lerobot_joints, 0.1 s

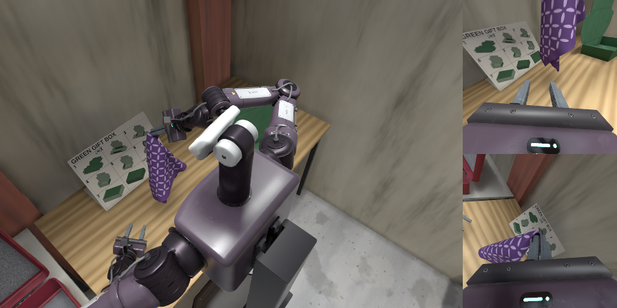R joints 80 65 -63 136 -60 -29 77, 505 -111 1286, 76 37 -53, 65 -44 63, 2. L joints 52 61 -118 103 35 9 45, 438 117 964, 60 -74 -30, -80 -57 -18, 40. Torso joints 887. Base. Camera -177 302 2073, 40 -50 -77, -77 -64 1
{"right_j1.pos": 79.8, "right_j2.pos": 65.0, "right_j3.pos": -63.4, "right_j4.pos": 136.4, "right_j5.pos": -60.1, "right_j6.pos": -29.2, "right_j7.pos": 77.0, "right_grip.pos": 2, "left_j1.pos": 51.8, "left_j2.pos": 60.9, "left_j3.pos": -118.4, "left_j4.pos": 103.0, "left_j5.pos": 34.9, "left_j6.pos": 8.8, "left_j7.pos": 44.7, "left_grip.pos": 37, "t1.pos": 886.8, "forward.pos": 0.0, "left.pos": 0.0, "turn_left.pos": 0.0}

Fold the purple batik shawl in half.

{"right_j1.pos": 79.8, "right_j2.pos": 65.1, "right_j3.pos": -63.4, "right_j4.pos": 136.5, "right_j5.pos": -60.0, "right_j6.pos": -29.2, "right_j7.pos": 77.0, "right_grip.pos": 3, "left_j1.pos": 45.8, "left_j2.pos": 53.8, "left_j3.pos": -115.3, "left_j4.pos": 98.6, "left_j5.pos": 41.4, "left_j6.pos": 4.9, "left_j7.pos": 46.4, "left_grip.pos": 37, "t1.pos": 886.8, "forward.pos": 0.0, "left.pos": 0.0, "turn_left.pos": 0.0}
